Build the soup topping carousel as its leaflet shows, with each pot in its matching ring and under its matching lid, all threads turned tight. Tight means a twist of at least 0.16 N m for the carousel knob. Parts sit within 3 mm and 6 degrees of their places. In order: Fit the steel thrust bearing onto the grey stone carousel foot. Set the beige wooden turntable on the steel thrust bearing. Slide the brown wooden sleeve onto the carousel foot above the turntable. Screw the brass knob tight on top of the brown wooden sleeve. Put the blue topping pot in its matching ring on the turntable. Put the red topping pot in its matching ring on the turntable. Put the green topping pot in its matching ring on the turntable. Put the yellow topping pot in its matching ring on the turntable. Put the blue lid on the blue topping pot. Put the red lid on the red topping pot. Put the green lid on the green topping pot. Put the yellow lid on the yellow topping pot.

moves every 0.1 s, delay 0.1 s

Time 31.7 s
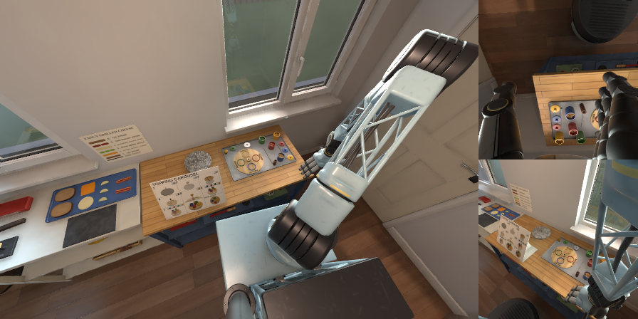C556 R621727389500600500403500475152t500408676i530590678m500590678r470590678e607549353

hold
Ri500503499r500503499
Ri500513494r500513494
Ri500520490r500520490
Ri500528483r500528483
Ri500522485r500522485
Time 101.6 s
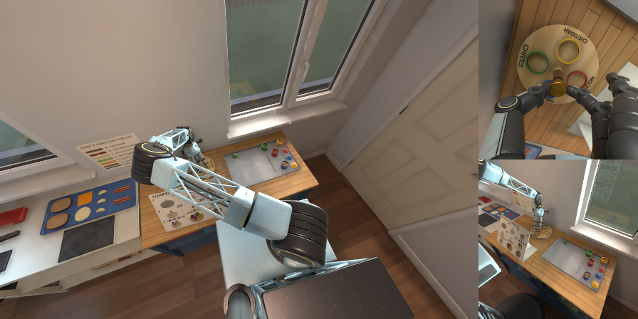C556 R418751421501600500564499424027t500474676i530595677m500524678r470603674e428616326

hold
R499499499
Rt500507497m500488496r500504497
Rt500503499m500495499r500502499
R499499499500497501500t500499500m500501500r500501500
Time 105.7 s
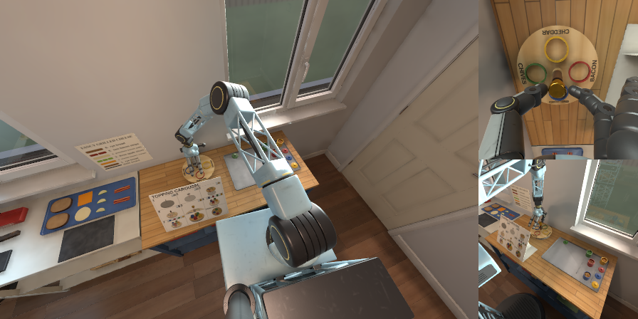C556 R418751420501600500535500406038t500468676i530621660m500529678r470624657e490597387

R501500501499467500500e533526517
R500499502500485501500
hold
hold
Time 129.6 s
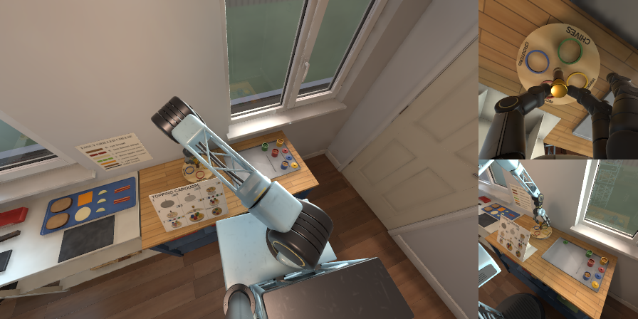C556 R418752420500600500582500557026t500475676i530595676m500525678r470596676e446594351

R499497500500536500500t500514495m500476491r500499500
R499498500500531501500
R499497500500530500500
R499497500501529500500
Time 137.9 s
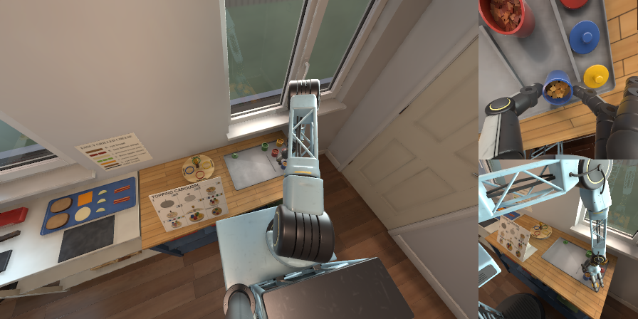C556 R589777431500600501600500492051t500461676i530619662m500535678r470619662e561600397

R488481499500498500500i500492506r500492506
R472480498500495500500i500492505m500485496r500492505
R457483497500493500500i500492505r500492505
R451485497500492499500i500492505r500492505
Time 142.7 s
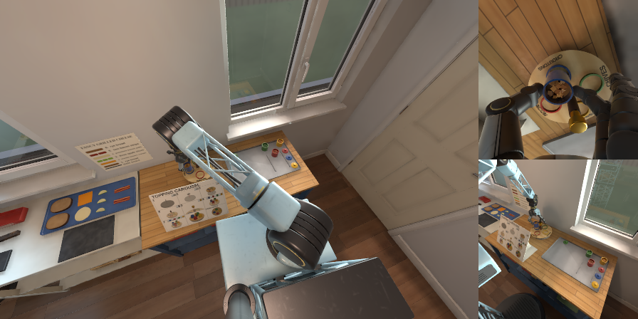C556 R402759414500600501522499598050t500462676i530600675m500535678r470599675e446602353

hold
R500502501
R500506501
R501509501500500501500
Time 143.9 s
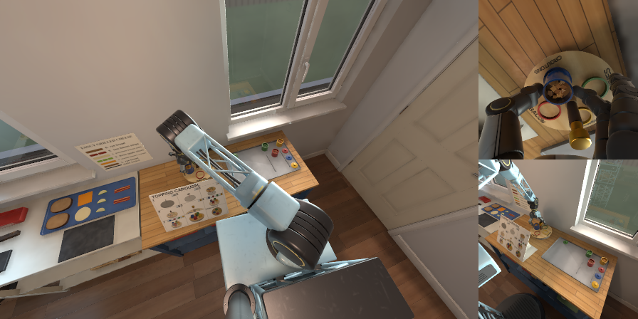C556 R402766415499600501522500598050t500462676i530600675m500535678r470599675e446608355

hold
hold
R500501500500499500500t500505499m500492498
R500501500500498500500t500499500m500499500
R501501500500499500500m500501500
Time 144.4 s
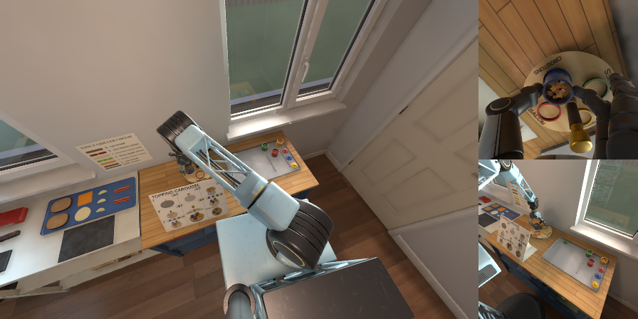C556 R402767415499600501522499598050t500462676i530600675m500535678r470599675e446608355

R501499500500501500500
R501490500t500499500m500501500
R502478500500500500500m500501500
R508463502500495500500t500495500i500502499m500505500r500502499
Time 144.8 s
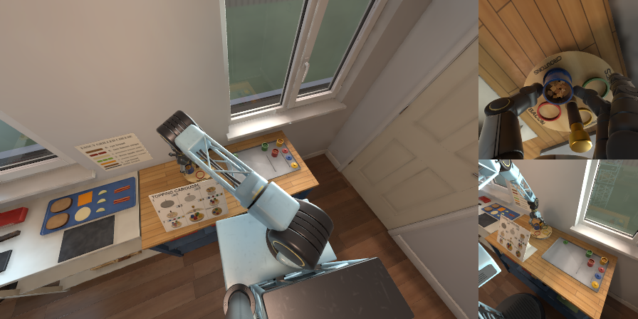C556 R403765415499600501522499598054t500460676i530600675m500537678r470599675e447604355

R516456504500491500500t500494500i500513492m500506500r500513492
R529458508500488500500t500496500i500514491r500514491
R541468511499486499500i500514491r500513491
R550482513499484499500i500512491r500512491
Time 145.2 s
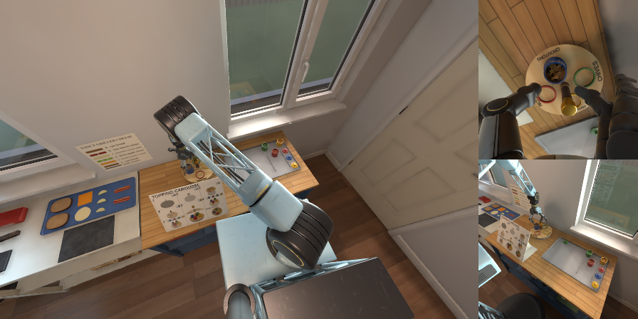C556 R411749417499600502509499600064t500455676i530611668m500542678r470611668e454587358

R554493515499484499500i500511491r500511491
R556502514499483500500r500509493
R556506515499483500500i500505496
R557508515499482500500
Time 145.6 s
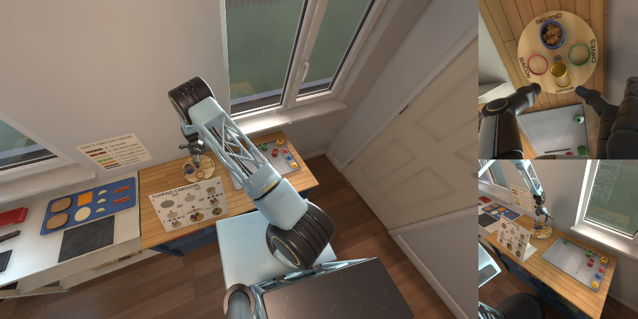C556 R429746423499600501488499599064t500455676i530622659m500543678r470622659e465582365

R556508515499481499500i500501499
R556507515500481499500
R555508514500481500500
R555507514500481500500i500503497
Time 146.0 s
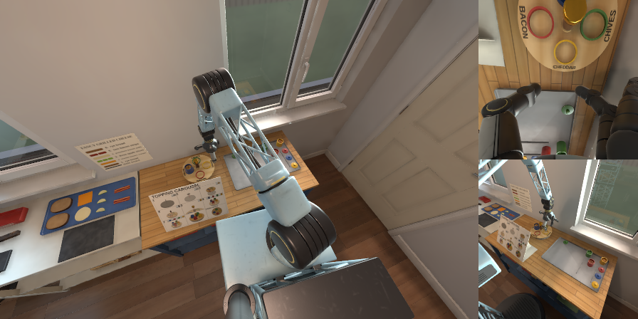C556 R451749429499600500462500593064t500455676i530623659m500543678r470624657e481581376

R554507513499480500500i500503497
R552507514500481500500
R552508514500481500500
R553508513500481500500
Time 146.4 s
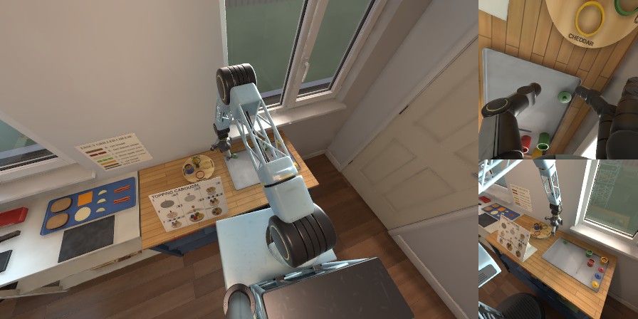C556 R476753435499600500436499577064t500455676i530622659m500543678r470624657e503581387

R553507513500481500500
R553507514500481499500
R552507514500480499500
R553508514500480500500
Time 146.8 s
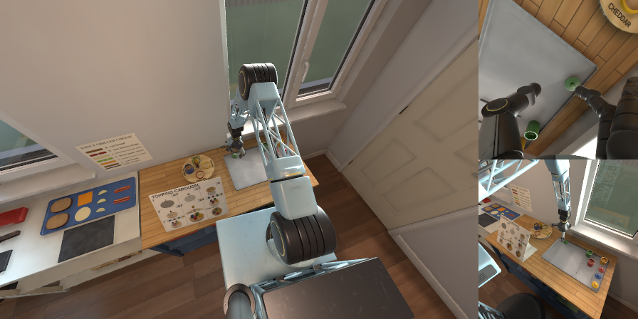C556 R494755440499600500419500559064t500455676i530622659m500543678r470624657e516583392

R554507514500481500500
R555508514500481500500
R554508514500481500500
R555508514500481500500
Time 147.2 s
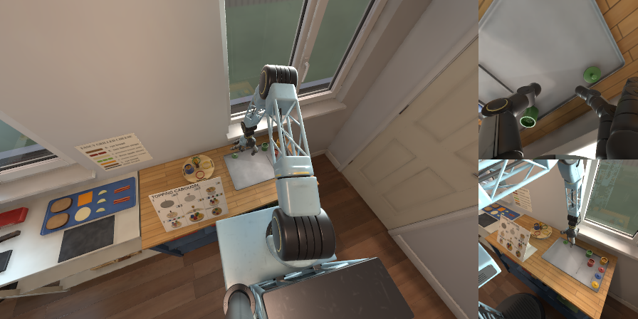C556 R518759447500600500405500530064t500455676i530622659m500543678r470624657e541588396

R556507515500482500500e546512501
R557508514500483500500
R555508514500483500500
R555508515500484500500
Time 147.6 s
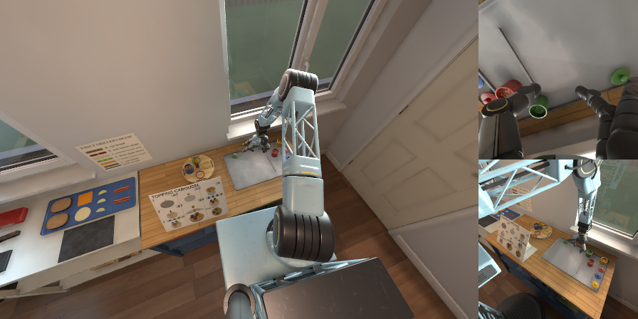C556 R541762453500600500400500505064t500455676i530622659m500543678r470624657e561594396

R555508514500485500500
R554507514501486500500
R549507513501487500500
R541505511501490500500
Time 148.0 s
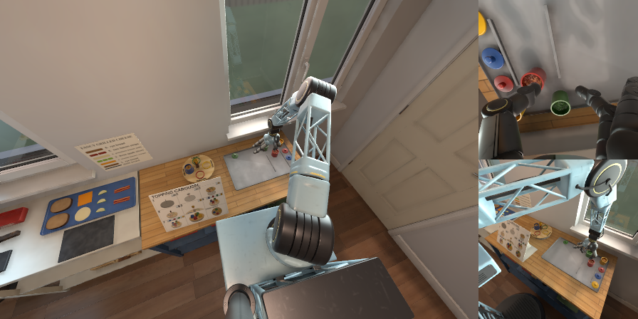C556 R563765459500600500401500484064t500455676i530622659m500543678r470624657e578602394

R530505508500494500500
R516502504500497499500i500504496
R505501501
hold
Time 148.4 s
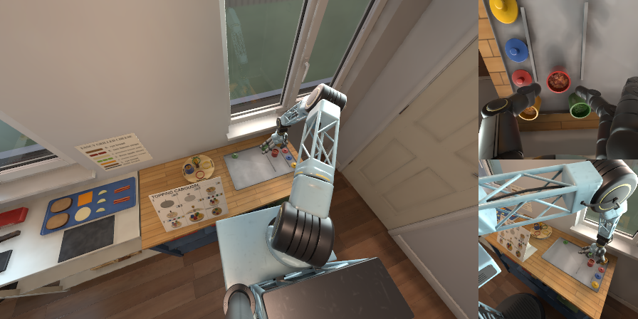C556 R573767462500600499403500476064t500455676i530622659m500543678r470624657e584605393

hold
R498506499
R497514499501500501500
R497520498
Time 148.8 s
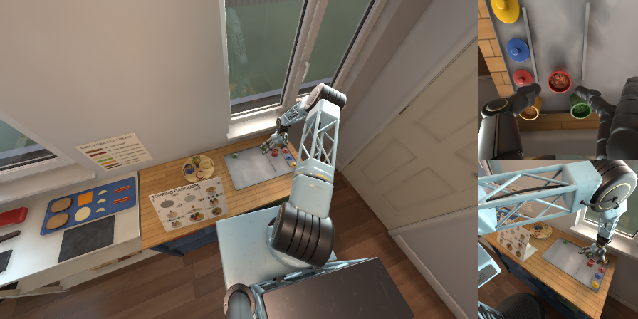C556 R573767462500600500403500475064t500455676i530622659m500543678r470624657e583606393

R500520500
R500517500
R500513500
R500507499
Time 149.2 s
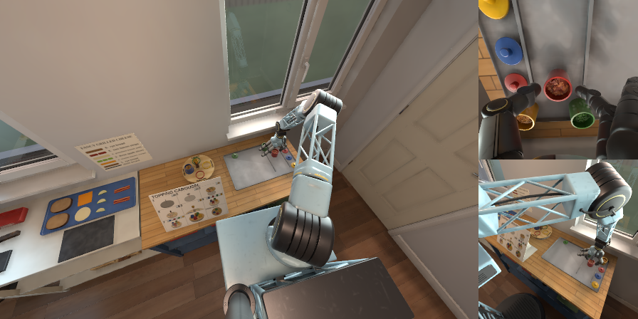C556 R572776462499600500403499475064t500455676i530622659m500543678r470624657e583613394

hold
hold
hold
hold
Rt500503500i500503498m500497500
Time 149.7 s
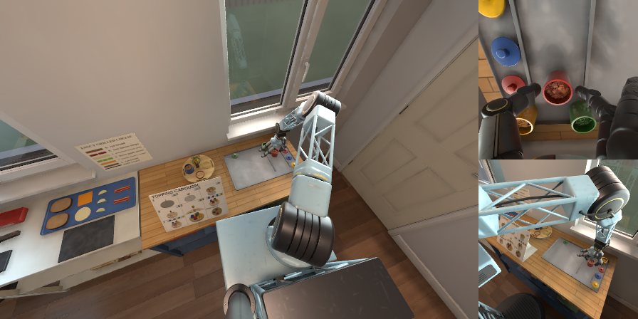C556 R573777462499600501403500475064t500455676i530622659m500543678r470624657e583614394

Rt500505500m500495500
hold
Rt500505500m500495500
Rt500505500m500495500
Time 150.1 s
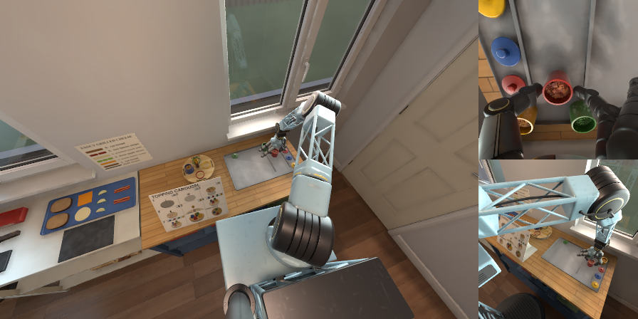C556 R573777462499600501403500475055t500459676i530624657m500538678r470624657e583614394

Rt500501500m500495500
R499500500m500499500
Rt500504499i500498502m500495499
Rt500508498i500493506m500489497r500496504
Rt500511498i500493506m500485497r500492507
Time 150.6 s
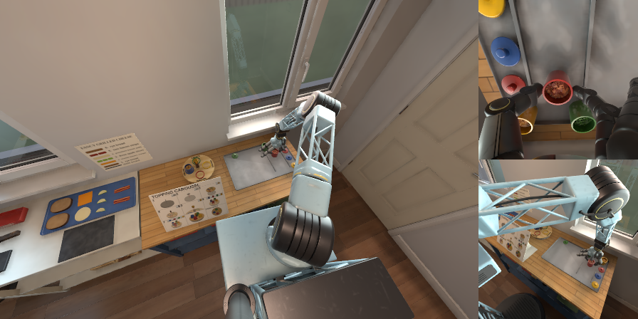C556 R572777462499600501403500475051t500461676i530623659m500535678r470624658e583614394

R500495500i500492506m500486497r500491507
R499487499t500511498i500492506m500486497r500490508
R492478495i500492506r500492506
R481473488500499500500i500492505r500492505
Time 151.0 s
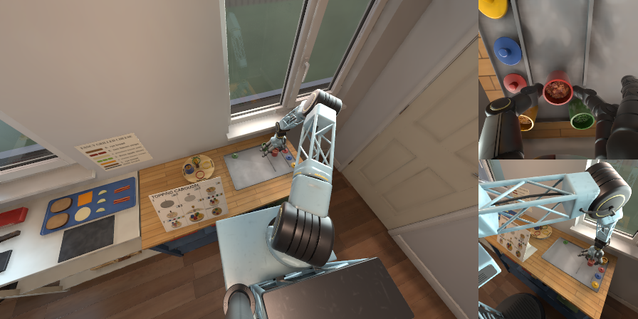C556 R572774462500600501403500475050t500462676i530614665m500535678r470614666e583612394

R470476483i500492505r500496503
R461486477499498500500t500510498i500492505r500498501
R456495474i500492505r500496502
R455498473499498500500i500492504r500499501
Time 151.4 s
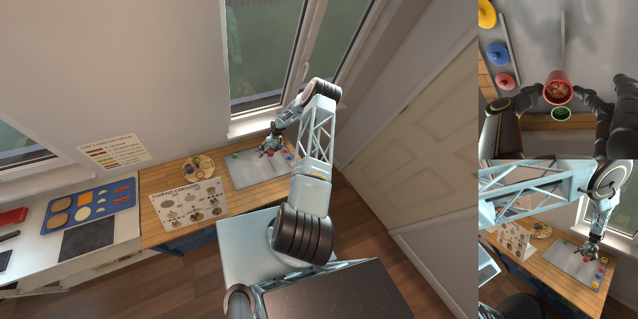C556 R559766454499600501404500473050t500462676i530604672m500535678r470608670e577599394

R455497473
R455497472500498500500
R455497474500498500500i500496501
R454497474499497500500
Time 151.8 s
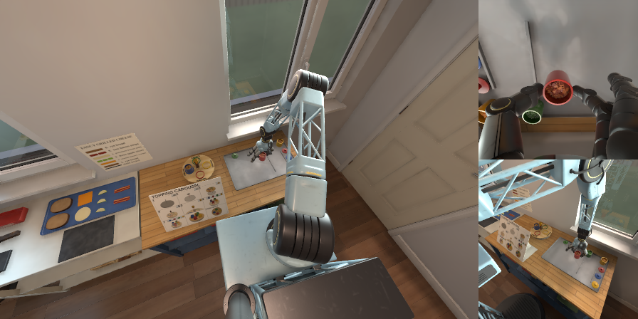C556 R539765441500600501404500471050t500462676i530597675m500535678r470606672e558591396

R454497475
R453497476499498500500
R452497478500498500500
R452497480500497500500
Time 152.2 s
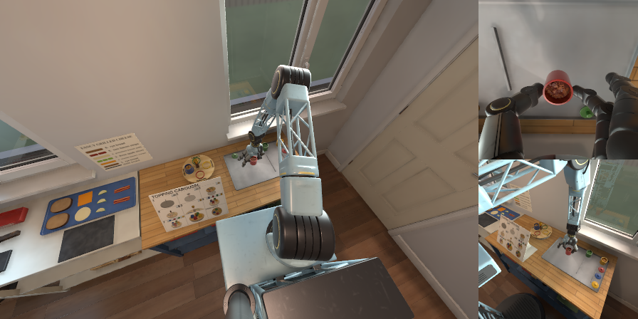C556 R523764432500600500405500469050t500462676i530594676m500535678r470606672e545587396

R451497481
R451498482499498500500
R450497483500498500500
R450498484500497500500
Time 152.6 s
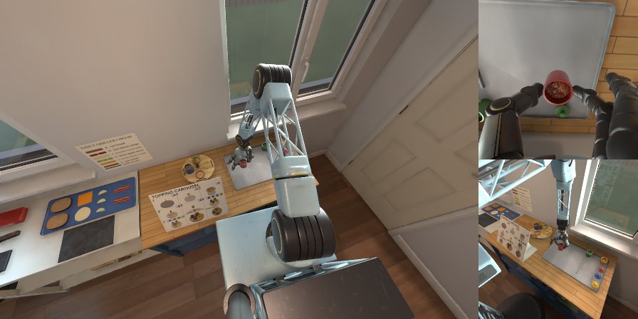C556 R501763424500600500406500465050t500462676i530594676m500535678r470606672e523584393

R450497485
R450497486500498500500
R450497486500498500500
R449497486500497500500
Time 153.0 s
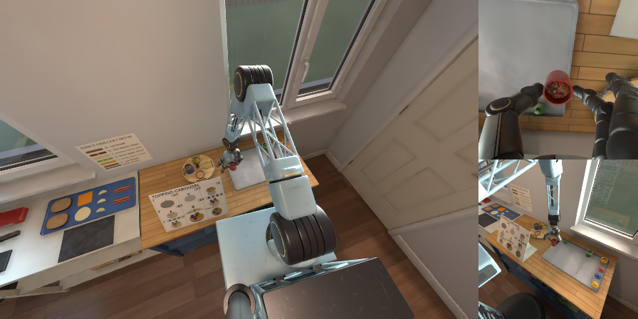C556 R480763418500600500407500462050t500462676i530594676m500535678r470606672e507584389

R449497487
R449497488500498500500
R449497489500498500500
R449497489500497500500
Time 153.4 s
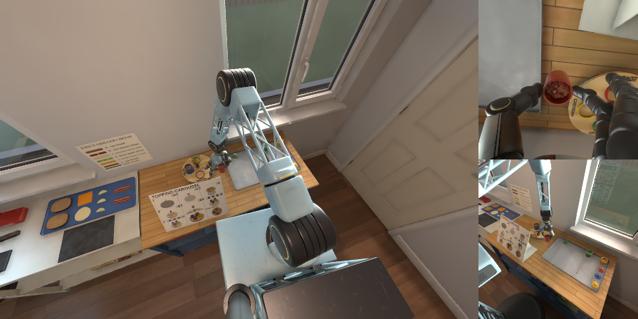C556 R460762412500600500409500460050t500462676i530594676m500535678r470606672e493585384

R448497489
R448498489500498500500
R449498490
R451498491
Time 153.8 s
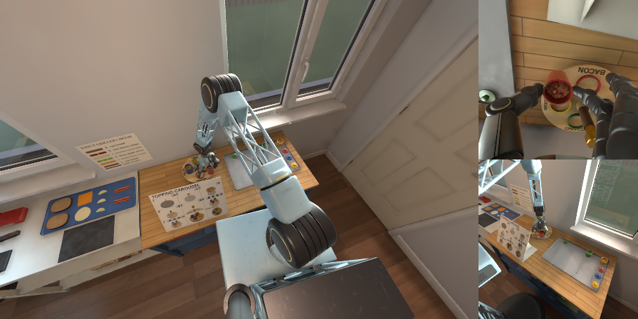C556 R442761409501600500410500457050t500462676i530594676m500535678r470606672e484586380

R457497492500499501500
R465497493500498501500
R477498496
R489499499
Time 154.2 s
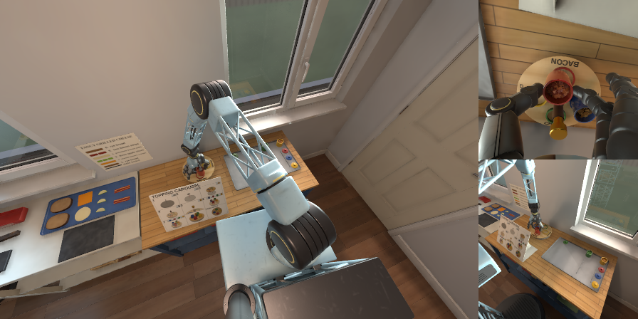C556 R425760405500600500410500456050t500462676i530594676m500535678r470606672e475589376

R498500500
hold
hold
hold
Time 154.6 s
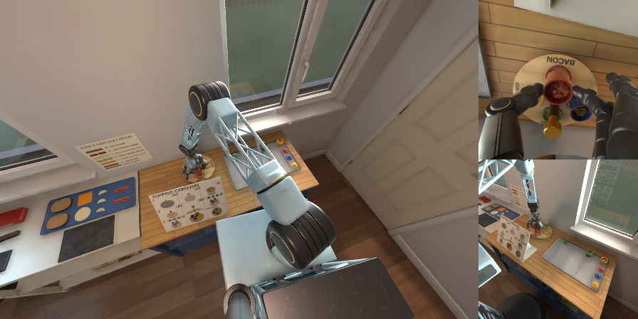C556 R424760405500600500410500456050t500462676i530594676m500535678r470606672e473590375

R500504499
R499509499
R499511499
R499508500
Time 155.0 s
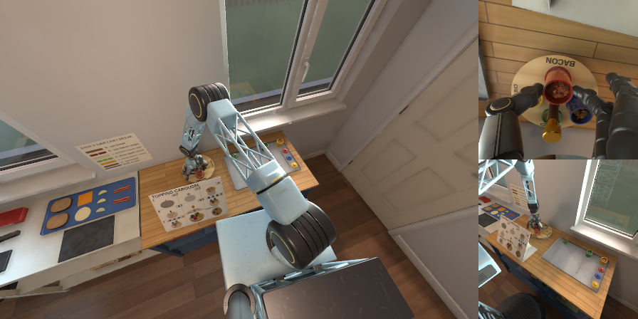C556 R423763405500600500410500456050t500462676i530594676m500535678r470606672e473592375

R501506500
R501506500
R500506500
R500506500
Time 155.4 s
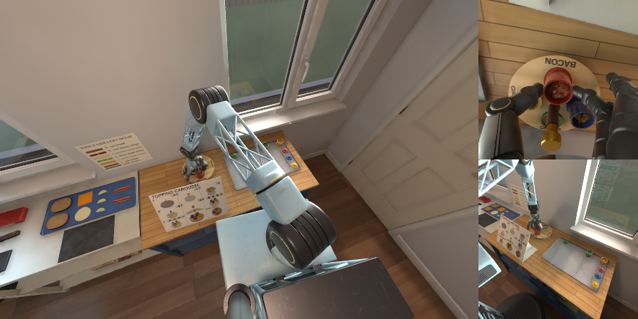C556 R423766405500600500410500456050t500462676i530594676m500535678r470606672e472595376

hold
hold
hold
hold
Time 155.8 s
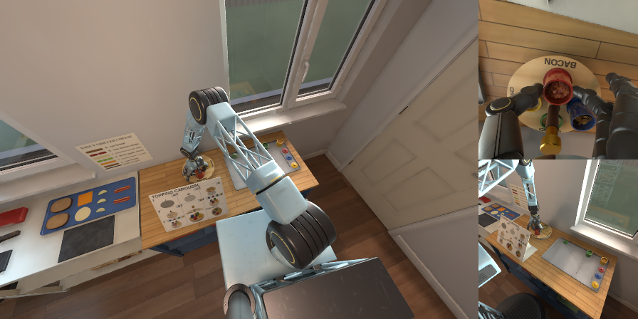C556 R423767405500600500410500455050t500462676i530594676m500535678r470606672e472596376

hold
R500501500500499499500t500505499m500492498r500501499
Rt500501500m500499500r500501500
Rt500499500m500501500
R501499499500501500500t500499500r500501499
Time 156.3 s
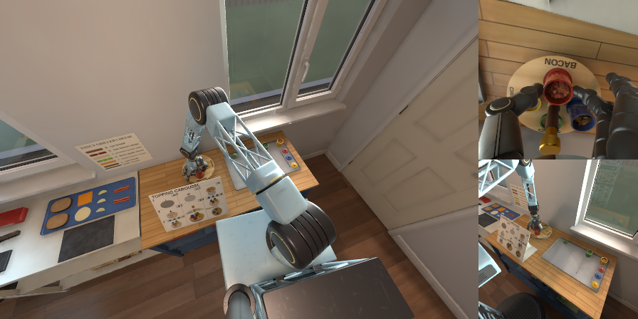C556 R423767405500600500411500455051t500461676i530594676m500536678r470605672e472596376

R503491496500502500500t500499500m500501500
R508482493500503500500t500499500i500502499m500501500
R520476494500504500500t500495500i500506498m500505500r500502499
R535478499500505500500t500494500i500517491m500507500r500511492
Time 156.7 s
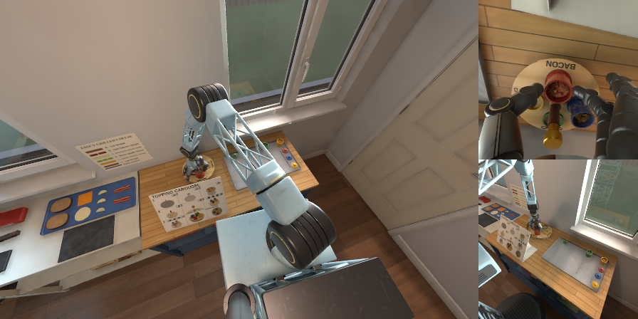C556 R426762403500600500410500457054t500460676i530595675m500538678r470606671e472592375

R546487509500506500500t500495500i500520489m500505500r500513491
R551497516500507500500i500519488m500502500r500511492
R553503520500508500500i500513490r500510492
R553504521499509500500i500509493
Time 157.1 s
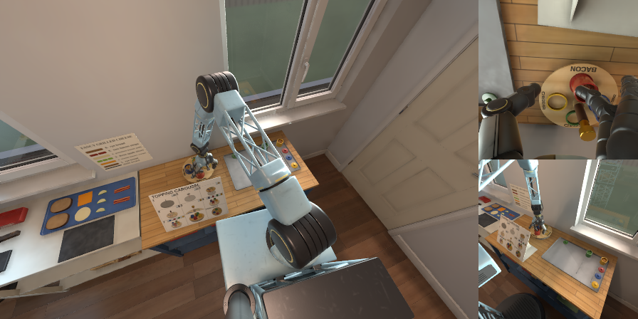C556 R444758407500600501406500466065t500455676i530617663m500543678r470619662e481583377

R553503521499509500500i500506495r500504496
R554504521500509499500
R552503523500509499500r500502498
R551503524500510500500i500501499r500503497
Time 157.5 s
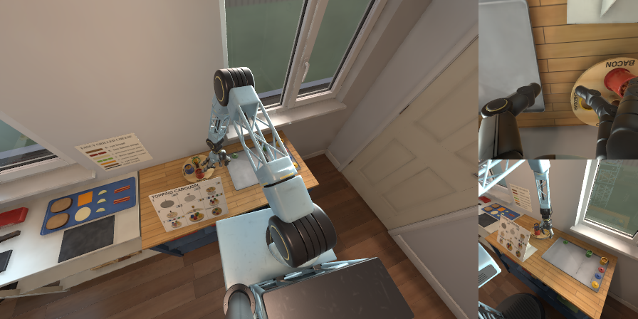C556 R465760416500600500403501478065t500455676i530624658m500543678r470621660e494583384

R551503526500510500500r500503497
R551504527500510500500r500505496
R548503528500510500500
R548503529500511500500r500504496
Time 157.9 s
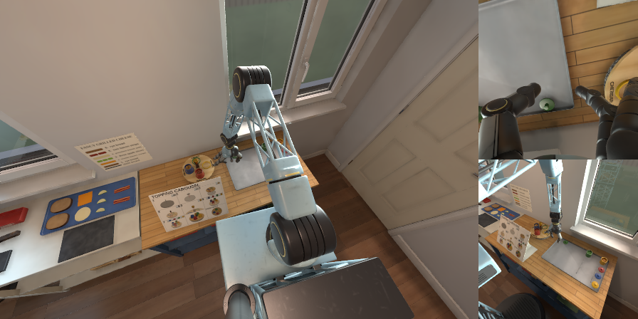C556 R485761427500600500400500492065t500455676i530623658m500543678r470623659e509584390

R548504531500511500500r500501499
R548504531500510500500
R547504532500510499500
R546503533501510499500
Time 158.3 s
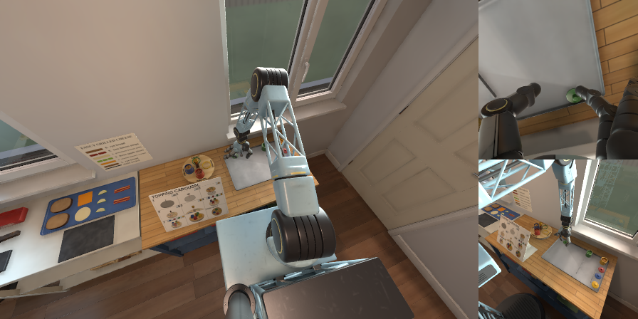C556 R506762441500600499400500508065t500455676i530623658m500543678r470625657e529589396

R545503532501510500500
R545503533500509500500
R546503534500509500500
R545504534500509500500
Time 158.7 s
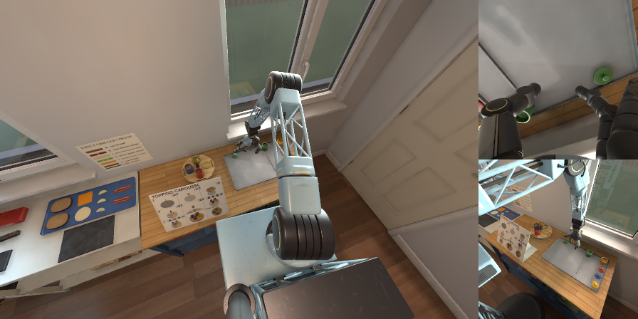C556 R522764453501600499402501520065t500455676i530623658m500543678r470625657e540594398

R544504535501508500500
R543504535501508500500
R542503534501507500500
R539503531501506500500
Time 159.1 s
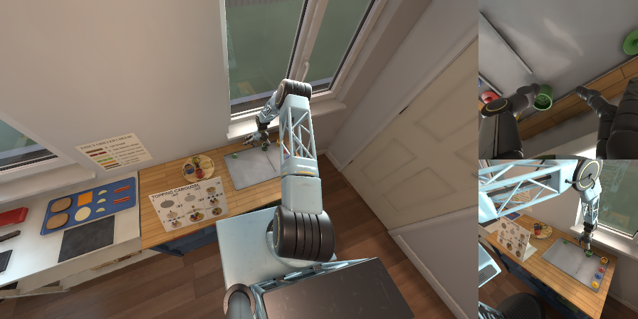C556 R542765469500600499405501533065t500455676i530623658m500543678r470625657e555605399

R531502526501505500500
R523502520
R512501511501502500500
Rr500503497
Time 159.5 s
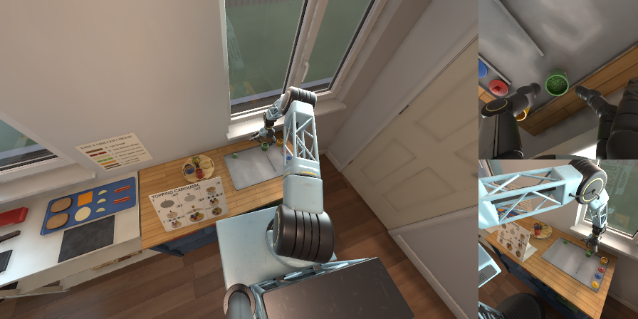C556 R552766477500600499406500535065t500455676i530623658m500543678r470621660e560611400

hold
R499499503r500506495
R499499503500503499500
Rr500507494
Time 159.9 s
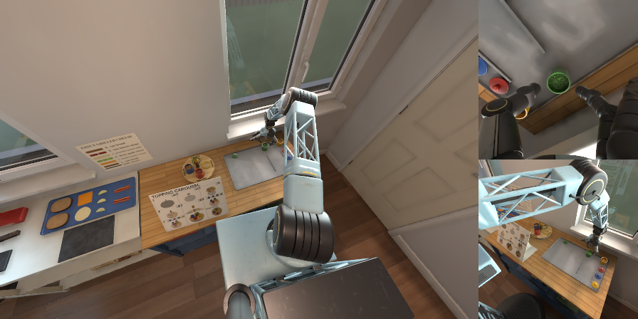C556 R553766477500600500406500535065t500455676i530623658m500543678r470621660e561612399

Rr500507493
R498503504500503500500r500507494
R498509506r500510491
R497517506r500512488
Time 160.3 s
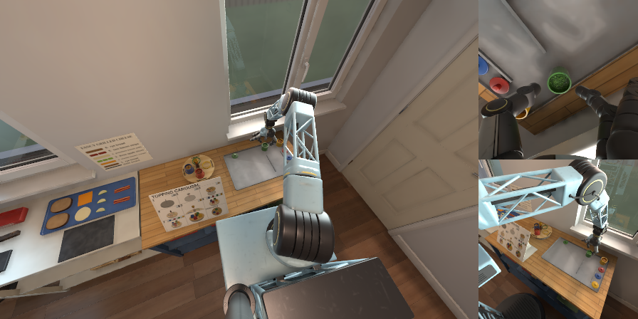C555 R553767478500600500406500535065t500455676i530623658m500543678r470621660e560612400

R497522505r500507493
R496520503r500506494
R498515501r500503496
R499510500r500501499
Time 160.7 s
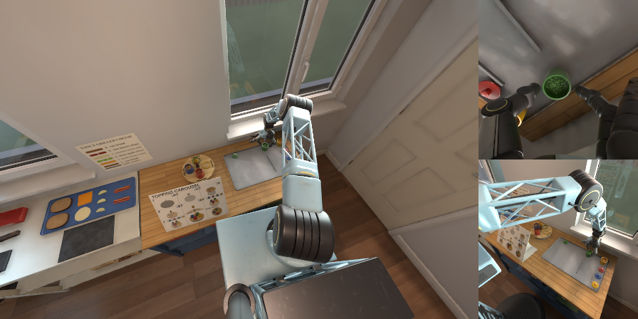C556 R552775479500600500407501537065t500455676i530623658m500543678r470627655e559622400

R500505499r500499500
Rr500501499
Rr500501499
R500500500r500502498
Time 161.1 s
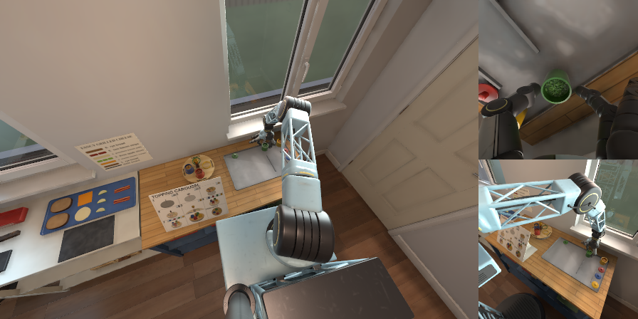C556 R552777479501600500407501537065t500455676i530623658m500543678r470623658e559623400

Rt500502500m500498500
Rt500505500m500495500
Rr500502498
Rt500505500m500495500
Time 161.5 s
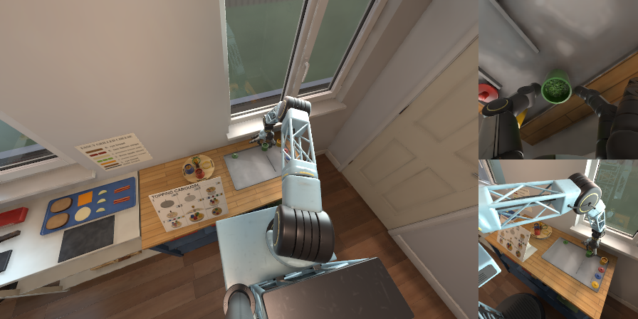C556 R552777479501600500407501537059t500458676i530623658m500540678r470622660e559623400

Rt500499500m500495500
Rt500499500m500495500
Rm500495500
Rm500495500
Rt500503500i500501499m500496499
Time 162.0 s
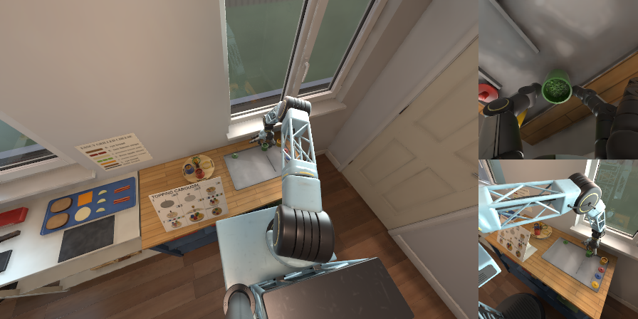C556 R552777479501600500407501537053t500457676i530623658m500534678r470622660e559623400

Rt500507499i500498502m500491498r500500499
Rt500511498i500494505m500486496r500496504
Ri500491507r500493506
R500498499t500511498i500490507m500485496r500493505
R498493495i500494505r500493505
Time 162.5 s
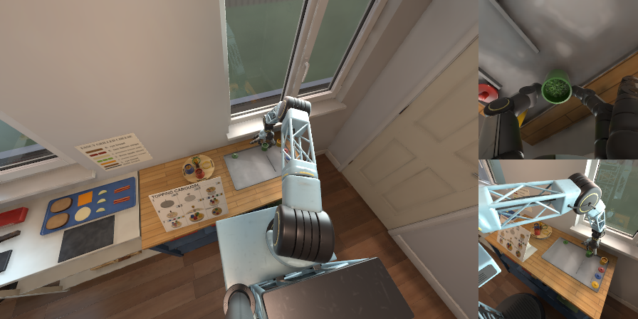C556 R552777478501600500407501537050t500459676i530611668m500533678r470615666e559622400

R495485489i500498501r500493505
R490476480r500493505
R485470474500499500500i500499501
R477469470i500495503r500499501
